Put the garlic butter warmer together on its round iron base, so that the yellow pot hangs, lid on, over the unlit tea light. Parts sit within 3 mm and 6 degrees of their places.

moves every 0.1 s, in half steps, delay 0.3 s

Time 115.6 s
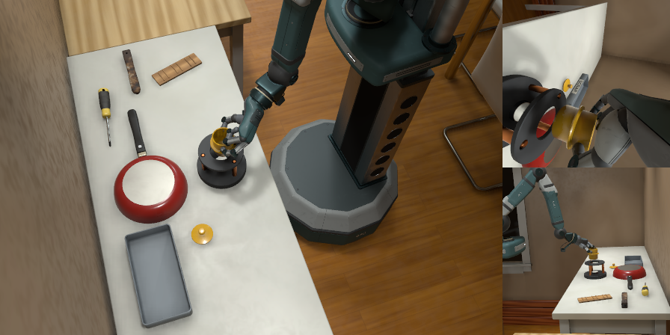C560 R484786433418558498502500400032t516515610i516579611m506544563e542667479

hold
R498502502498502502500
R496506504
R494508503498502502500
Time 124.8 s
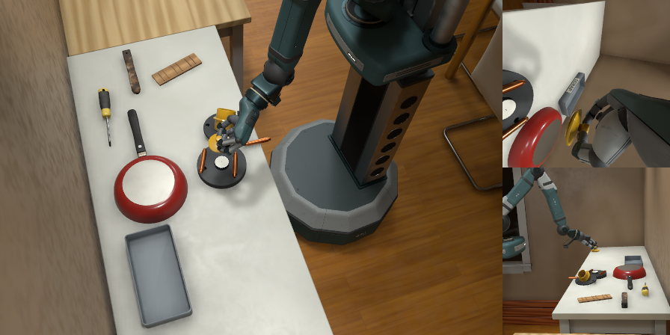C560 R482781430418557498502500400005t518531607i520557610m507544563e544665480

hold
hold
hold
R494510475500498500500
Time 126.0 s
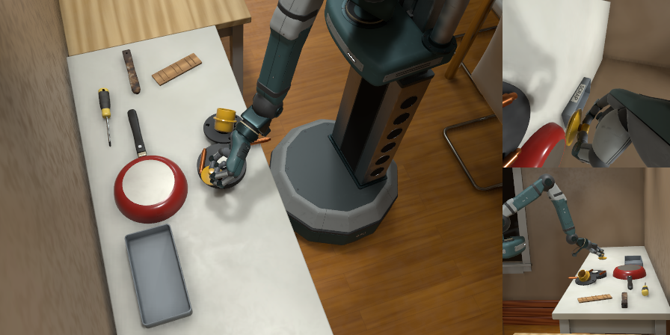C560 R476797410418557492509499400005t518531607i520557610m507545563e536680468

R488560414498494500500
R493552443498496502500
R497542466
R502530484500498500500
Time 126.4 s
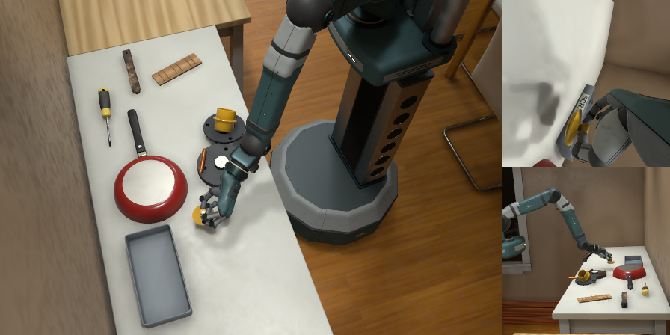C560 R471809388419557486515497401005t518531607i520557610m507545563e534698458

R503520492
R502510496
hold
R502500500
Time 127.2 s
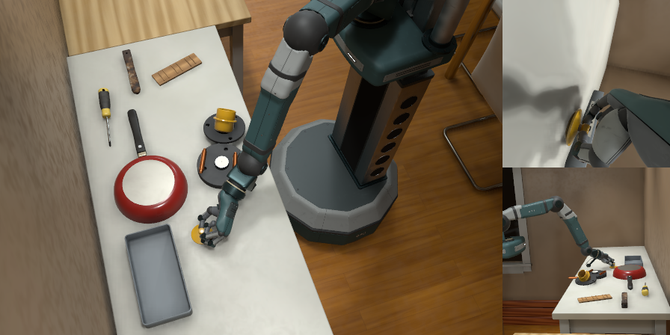C560 R470818381419557484517497401005t518531607i520557610m507545563e533711453

Rt500497501i500503500
Rt500495500i500505499
Rt498485500i499519498m500499505
Rt497482508i496528507m500498507
Rt498480515i496527516m500498508
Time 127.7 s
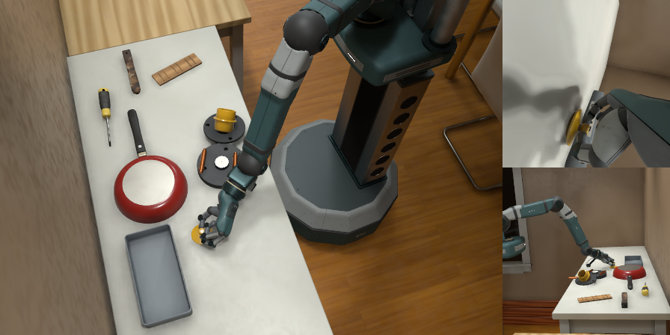C560 R470818381419557484517497401008t518530607i520560610m507545563e533711453

Rt499486515i496515514m500500506
Rt502492509m500501505
Rt500498503
Rt500500501i500499501
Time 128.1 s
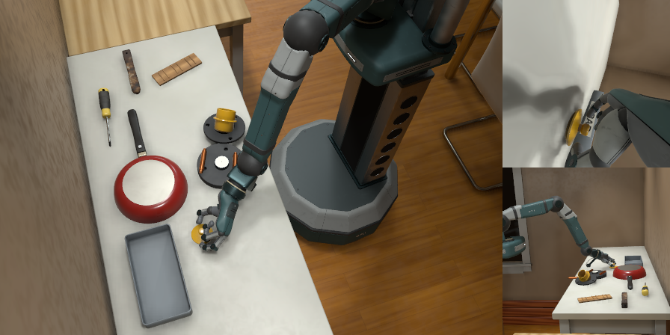C560 R470818381419557484517497401038t516512615i517586618m507543569e533711453

Rt500499500
Rt498499500
R500498500t499499500
hold
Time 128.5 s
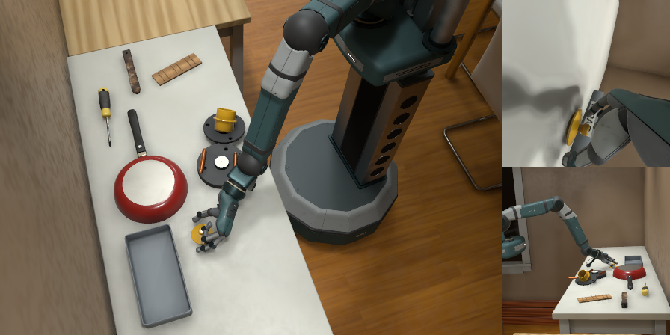C560 R470818381419557484517497401048t517504624i515591625m507544574e533711453

R500496500
R508476503
R517456508498500498500
R522448526493506489500
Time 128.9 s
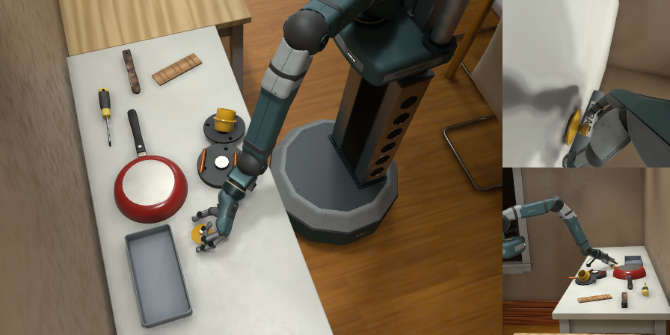C560 R470818381419557484517497401049t515503624i515590625m507544574e533711453

R520454548490514481500
R514466566485522472500
R509478575483526466500
R507486579481530464500
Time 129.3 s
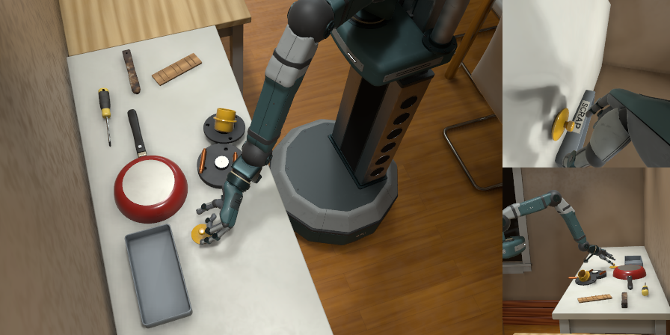C560 R474810384421560485514493401049t515503624i515590626m507544574e535702455

R507488579481532466500
R505488579481532468500
R505488579481532468500
R505490579481534468500
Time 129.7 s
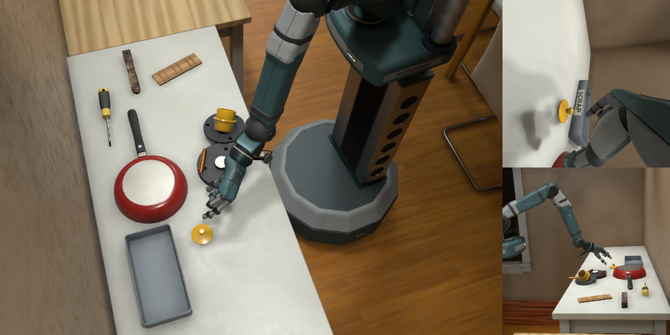C560 R477806400435576490491479403049t515503624i515590626m507544574e535691461

R505490577479534470500
R505490577479534470500
R505490577481534472500
R505490577481534472500
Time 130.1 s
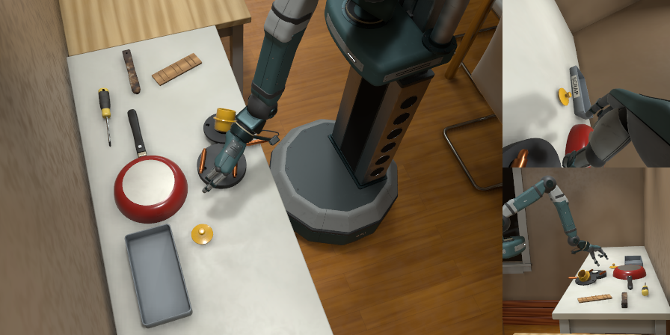C560 R479804416453588491463471412049t515503624i515590626m507544574e533683469

R507490577478536474500
R507490575478536474500
R505490575478536476500
R505492575480538476500
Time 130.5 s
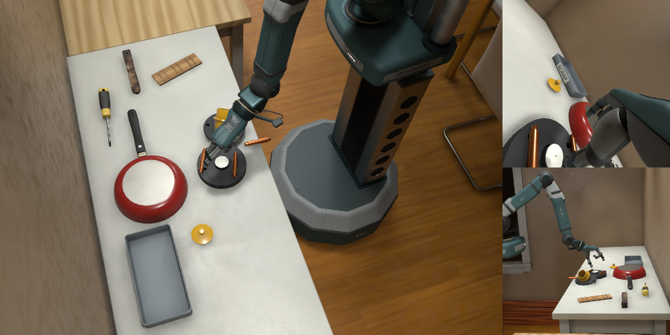C560 R482802432469594487436469430049t515503624i515590626m507544574e532677476

R507494575478538476500
R507492573478538478500
R507492573478538480500
R507492573478538480500
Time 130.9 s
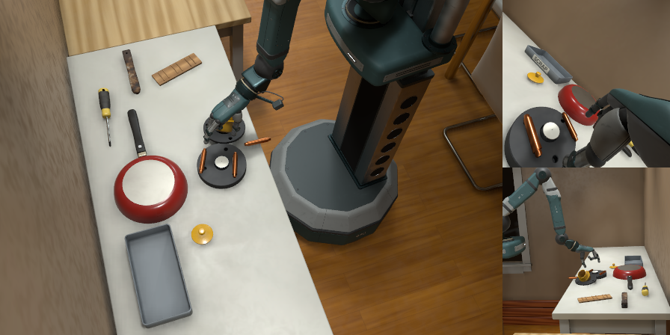C560 R484800447481596478415473456049t515503624i515590626m507544574e532672484

R507494573478540482500
R507494573478540482500
R507496571479540484500
R508504567479540484500
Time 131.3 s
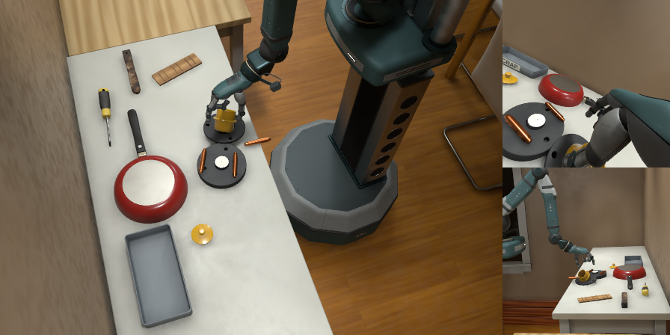C560 R486798461488593466403482486049t515503624i515590626m507544574e531669491

R506516559479538486500
R503532536485526489500
R499542512491514493500
R498530502
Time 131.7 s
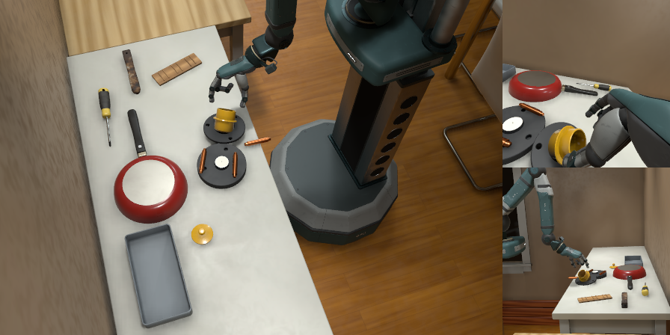C560 R488798475487588455402494517049t515503624i515590626m507544574e530667498

hold
R502500502500500500500
hold
R498502498
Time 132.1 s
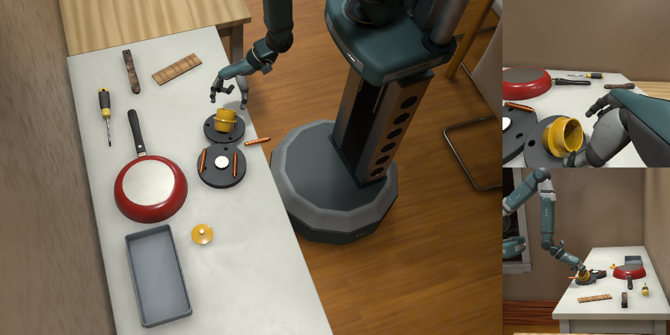C560 R488805477486586450404500527049t515503624i515590626m507544574e523673499

R497514492500498500500
R496524484500496500500
R494528475500494500500
R494528473500494500500
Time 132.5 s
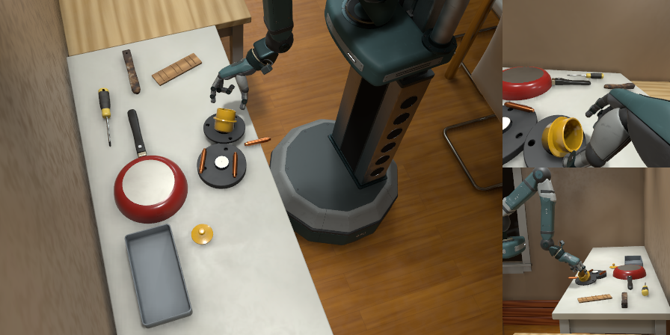C560 R488805477486586450404500527049t515503624i515590626m507544574e523673499

R496520480500494500500
R497514486
hold
R498502498
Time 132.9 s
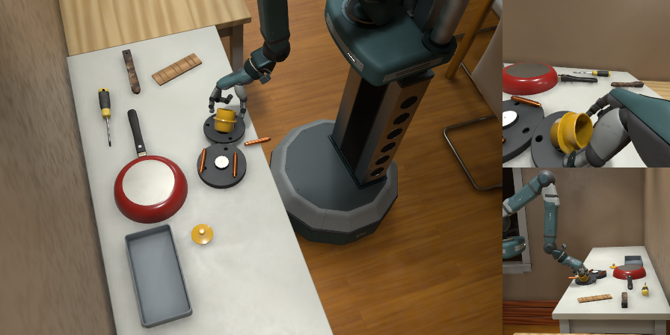C560 R487811472488586450403500523049t515503624i515590626m507544574e520679495

hold
hold
Rt500502499i500497496
Rt500505492i500496493
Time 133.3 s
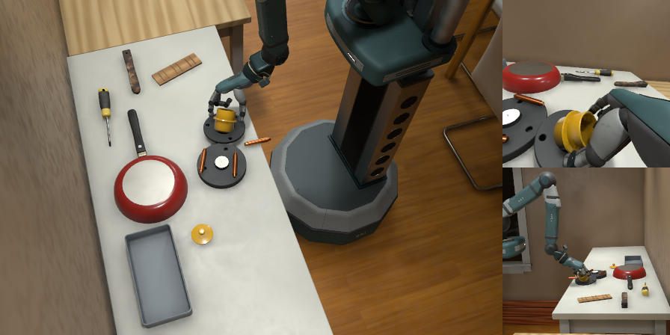C560 R487812471489586450402500522049t515503624i515590626m507544574e519681493

Ri500496492
Rt500503493i500496492
Rt500504492i500496493
Rt500506491i500495492
Rt500506492i501496493
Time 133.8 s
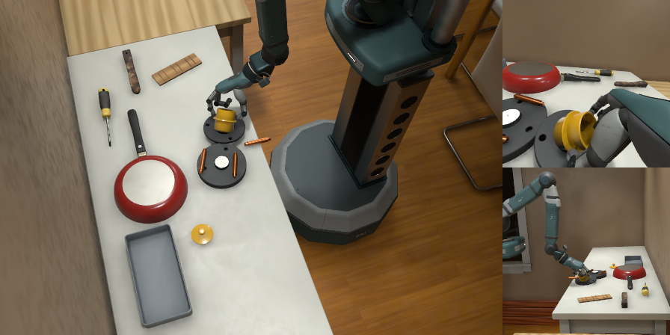C560 R487812471489586450402500522041t516508618i515585618m507544574e519681493

Rt500505494i501496495
Rt499502501i500498501
Rt499506502i500493502m500500497
Rt500510501i501487500
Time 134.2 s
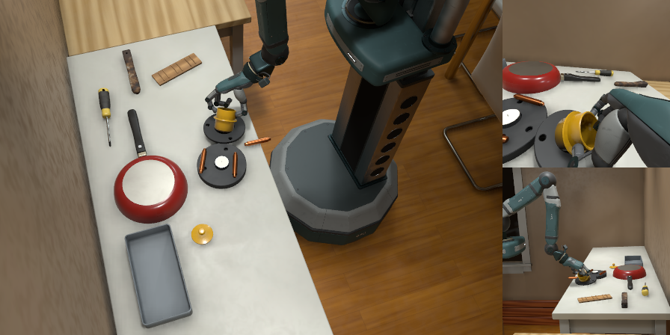C560 R487812471489586450402500522033t516514609i516580609m507544574e519681493

Rt501513499i501486497m500500497
R500498498m500500497
R500482498i502488497m500500497
R498462500502498500500m500500497
